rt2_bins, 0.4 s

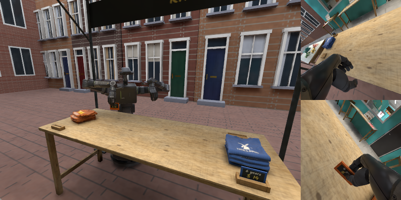R 487 -141 183, 0 0 -100, 99 -16 0, 0, tips 16 37 124, 21 54 125, 4 51 124, -12 48 120, -27 50 109. L 461 271 212, 0 0 -100, -100 -6 0, 37, tips 15 -21 124, 21 -72 125, 4 -73 125, -13 -73 122, -27 -75 110. Base. Camera 1906 -66 545, -95 21 -22, 21 98 0

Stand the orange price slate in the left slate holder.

0 128 129 128 128 128 128 255 127 127 129 128 128 128 128 128 128 128 128 128 128 128 128 128 129 128 128 128 128 156 128 128 128 128 128 128 128 128 128 128 128 128 128 128 128 127 123 130
